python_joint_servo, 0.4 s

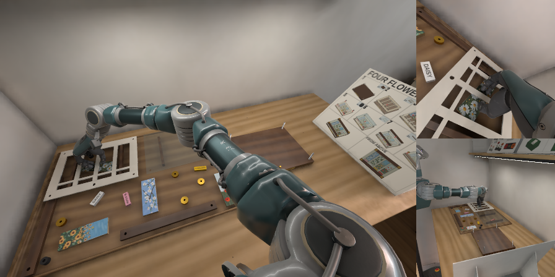R joints 80 12 -91 49 109 -51 -43, 679 61 35, -1 0 -100, 34 94 0, 28, tips 15 25 124, 23 68 125, 6 68 125, -10 40 66, -21 39 60. Torso joints 640. Base. Head -38 46. Camera 118 -51 562, 54 -43 -72, -61 -79 0
arm.servo_j([1.401, 0.213, -1.595, 0.859, 1.907, -0.899, -0.742])
arm.gripper.move(0.028)
arm.move_thumb(0.015, 0.025, 0.124)
arm.move_index(0.023, 0.068, 0.125)
arm.move_middle(0.006, 0.068, 0.125)
arm.move_ring(-0.010, 0.040, 0.066)
arm.move_little(-0.021, 0.039, 0.060)
torso.move(0.640)
base.move(0.000, 0.000, 0.000)
head.move(-0.662, 0.804)

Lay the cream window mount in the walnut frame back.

arm.servo_j([1.393, 0.212, -1.593, 0.854, 1.904, -0.894, -0.748])
arm.move_index(0.024, 0.068, 0.125)
arm.move_little(-0.021, 0.039, 0.059)
